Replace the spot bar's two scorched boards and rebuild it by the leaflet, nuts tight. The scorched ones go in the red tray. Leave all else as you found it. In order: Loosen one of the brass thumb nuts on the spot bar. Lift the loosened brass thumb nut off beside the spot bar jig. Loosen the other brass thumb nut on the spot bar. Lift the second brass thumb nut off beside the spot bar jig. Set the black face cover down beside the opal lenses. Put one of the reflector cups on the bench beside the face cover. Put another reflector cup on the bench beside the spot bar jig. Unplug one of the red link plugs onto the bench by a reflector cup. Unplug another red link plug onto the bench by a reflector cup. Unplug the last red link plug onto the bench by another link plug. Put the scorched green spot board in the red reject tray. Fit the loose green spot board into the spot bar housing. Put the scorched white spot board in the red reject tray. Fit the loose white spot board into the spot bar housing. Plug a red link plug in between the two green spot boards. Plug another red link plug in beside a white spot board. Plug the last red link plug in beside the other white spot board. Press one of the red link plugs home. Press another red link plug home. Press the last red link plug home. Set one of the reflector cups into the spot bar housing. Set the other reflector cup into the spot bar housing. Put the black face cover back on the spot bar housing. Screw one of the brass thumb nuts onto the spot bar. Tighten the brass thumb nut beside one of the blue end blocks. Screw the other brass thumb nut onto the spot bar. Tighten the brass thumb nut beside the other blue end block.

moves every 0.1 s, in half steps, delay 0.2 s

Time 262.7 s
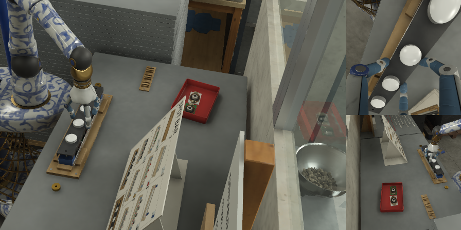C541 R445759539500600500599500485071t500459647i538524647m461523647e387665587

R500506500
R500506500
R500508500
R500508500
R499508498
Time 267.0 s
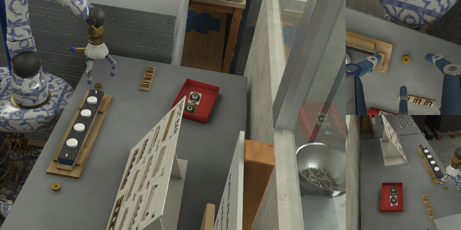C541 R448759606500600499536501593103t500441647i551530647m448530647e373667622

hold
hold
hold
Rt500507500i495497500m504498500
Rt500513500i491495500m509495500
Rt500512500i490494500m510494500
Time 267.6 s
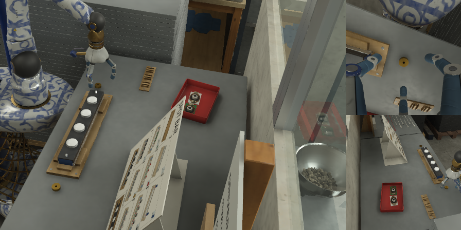C541 R448764607500600500534500594103t500441647i551530647m448530647e375666620

Ri490494500m510494500
Rt500503500i490494500m510494500
Rt500506500i490494500m510494500
Rt500511500i489494500m511494500
Rt500512500i490495500m510494500
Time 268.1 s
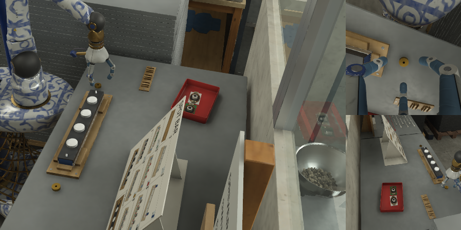C541 R448764607500600500534500594074t500454647i538522647m461523647e375666620

Rt500511500i495497500m505497500
Rt500505500i497498500m504497500
Rt500502499i497498499m504498499
Rt500507498i490494497m511494497
Rt500502500i499500500m501500500
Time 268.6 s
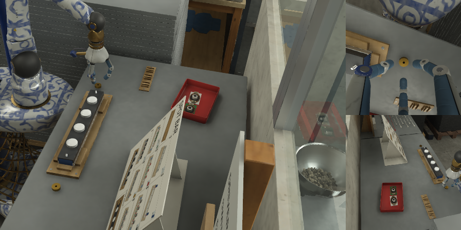C541 R448764607500600500534500594047t500469647i527516647m473516647e375666620

Ri502501501
hold
hold
R501516502
R501530502m499500500
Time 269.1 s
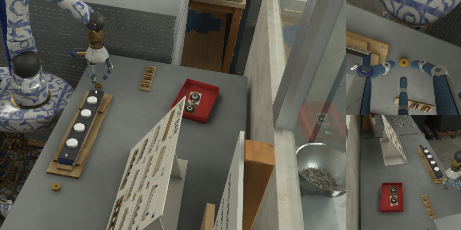C541 R448764607500600500534500594040t500471646i524514646m476514647e375666620

R502532499
R500526500
R500522500
R500520500
R500514500
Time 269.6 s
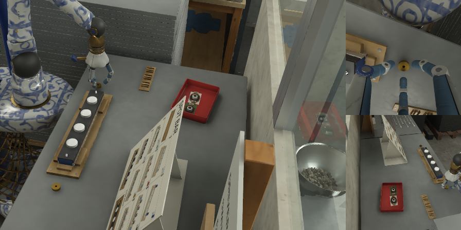C541 R448770608500600500534500594042t500471646i525515647m475515647e379665616

R500510500
hold
hold
hold
Rt500505500i495497500m505497500
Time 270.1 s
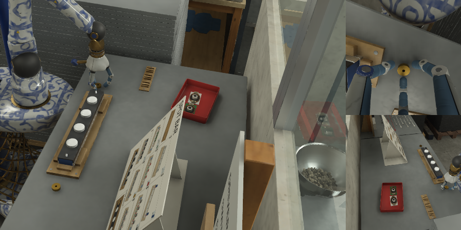C541 R448774608500600500534500594042t500471646i525515647m475515647e381665613

Rt500511500i490494500m510494500
Rt500512500i489494500m511494500
Rt500502499i496498498m504498498
Rt500504498i493496496m507496496
Rt500509495i488493493m512493493
R500492500t500511495i487492493m513493493
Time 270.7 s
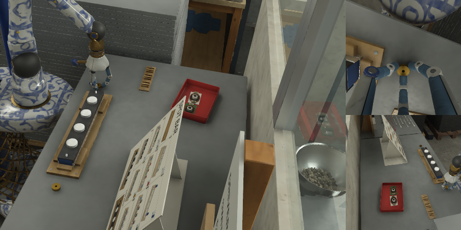C541 R448774608500600500534500594024t500480647i517510647m482510647e381665613

R500478500m512493494
R500464497500498500500e479506531
R500452494501496502500i488493494e476506534
R501448486500476500500
R502450475498442501500t500511495i486492493m513492493
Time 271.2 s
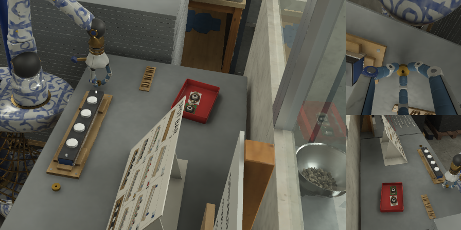C541 R448769607500600500533500594022t500481645i516509645m484509645e378665617

R501456462498416501500
R505464451498408501500
R504472446498408501500i487492493e505496478
R506478445498410501500e509496479
R504486449500418500500e509496479
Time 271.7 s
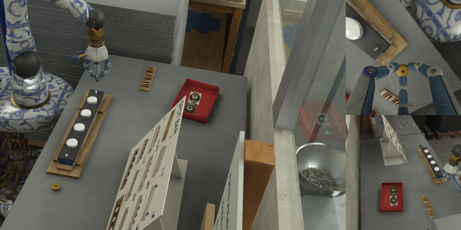C541 R449757599500600500478500598022t500481645i516509645m484509645e374665615

R503496458500432500500
R502506472497454500500
R502516487497478500500
R500518497500492500500
R500510500500498500500
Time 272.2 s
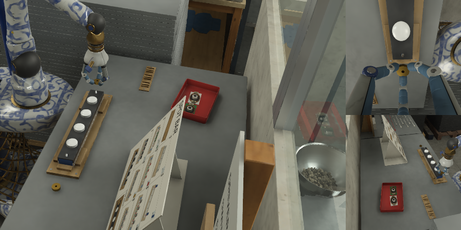C541 R450754588500600501424499565022t500481645i516509645m484509645e377664610

hold
hold
hold
R497500490
R496500480
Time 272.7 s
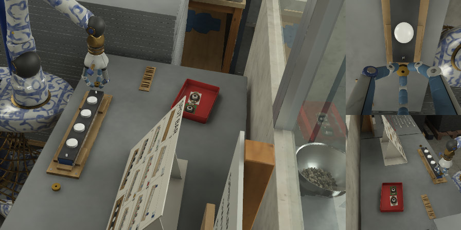C541 R450757587500600500420500560022t500481645i516509645m484509645e378664609

R497502479
R498504483
R497504490
R498506494
R499508498
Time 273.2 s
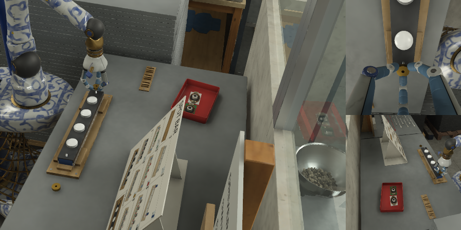C541 R449758583500600500420500560022t500481645i516509645m484509645e378664608

R500508500
R500508500
R500506500
R500504500
hold
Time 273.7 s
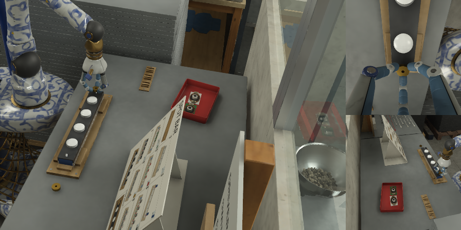C541 R449760582500600500420500560022t500481645i516509645m484509645e379664607

Ri488491493
hold
R501498502500508500500
R501500502500544500500
R500500500500582500500
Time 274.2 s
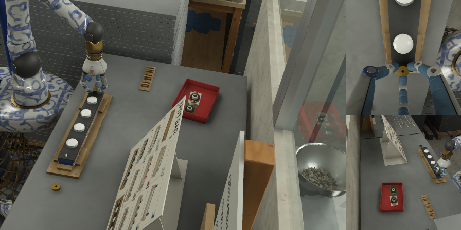C541 R449760582500600500420500560022t500481645i516509645m484509645e379664607

R500502500500602500500i486493493m511491494
R502502499502606499500
R502502499502608499500e506500510
R500502500500606500500
R502502499500606500500
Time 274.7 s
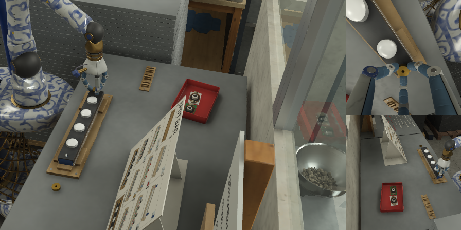C541 R449760582500600500479500598022t500481645i517508646m484510645e379664608

R502502499502608499500
R502502499502606499500m511490494
R500502500502606499500e506502510
R500502500502606499500
R500502500503606500500
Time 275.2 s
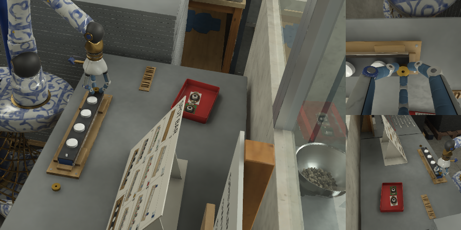C541 R449760582500600500571500571021t500481645i517509646m484509645e380664610

R502502499503606500500e509504513
R500502500500608500500
R500502500500606500500
R500502500502606499500
R500502500502606499500e514506528
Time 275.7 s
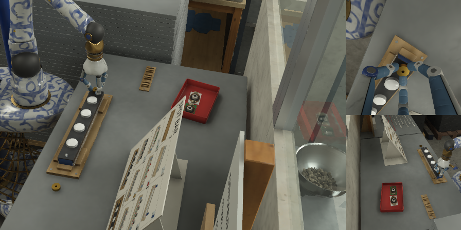C541 R449760582500600500598500479021t500481645i517509645m484509646e382665614

R500502500500606500500
R500502500500608500500
R500502500502606499500e522514544
R500504500502606499500
R500504500500606500500e531526558
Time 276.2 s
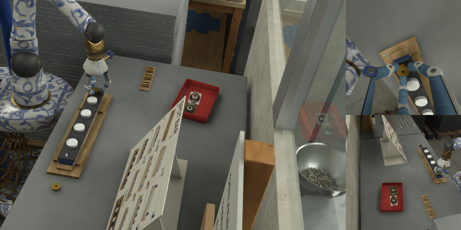C541 R450760582500600500536500407022t500481645i516509645m484509646e385666621

R498502501500606500500
R498504501500606500500
R500504500500606500500e545538562
R501502502500608500500
R501504502500606500500
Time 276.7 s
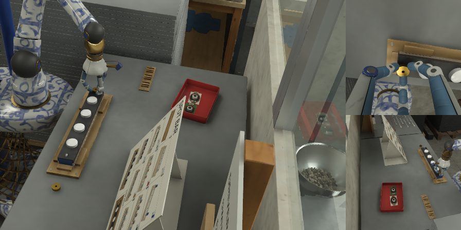C541 R449760582500600500450500413021t500481645i517509645m484509646e393673636

R500504500500598497500e549550550
R500504500499562498500i486493493m511489493
R501504502500522500500
hold
hold
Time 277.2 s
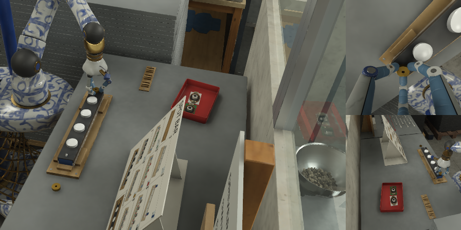C541 R449761582500600500401500489021t500481645i516509645m484509646e405685650

R501502502500496500500t500506498i493496497m506495497
R501500502500494500500t500499500i500499500m501500500
R501500502500494500500i501500500m499500500
R500498500500492500500t500498500i501500500m499500500
R500498500500476500500t500498500i501501500m498500500
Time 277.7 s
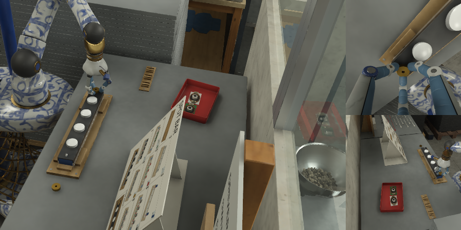C541 R449760582500600500400500491023t500481645i517510646m483509646e405685650

R500500500500452500500
R500500500500424500500
R500498500500400500500i501500500m499501500
R500498500500390500500t500499500i502501500m499502500e452458444
R500500500500390500500
